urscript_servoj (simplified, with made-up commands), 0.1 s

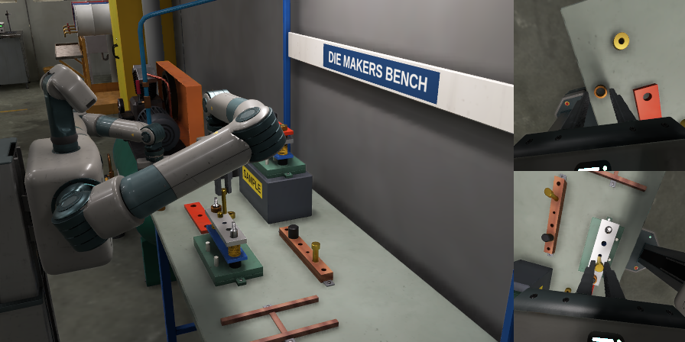R joints 116 17 -92 112 -66 87 -5, 462 6 237, 1 0 -100, -99 -15 -1, 20. L joints 110 94 -115 140 -94 88 -51, 334 451 39, 0 0 -100, 99 -11 0, 49. Torso joints 669. Base. Camera 90 -1334 832, 31 88 -36, 94 -34 -2
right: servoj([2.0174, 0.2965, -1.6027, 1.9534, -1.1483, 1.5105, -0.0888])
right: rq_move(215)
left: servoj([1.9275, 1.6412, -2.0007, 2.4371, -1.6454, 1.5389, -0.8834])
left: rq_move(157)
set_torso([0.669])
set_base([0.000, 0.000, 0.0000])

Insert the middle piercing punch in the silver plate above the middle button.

right: servoj([2.0072, 0.2982, -1.6080, 1.9682, -1.1561, 1.5018, -0.0790])
right: rq_move(255)
left: servoj([1.9275, 1.6415, -2.0006, 2.4380, -1.6459, 1.5393, -0.8829])
set_base([0.000, 0.000, -0.0003])
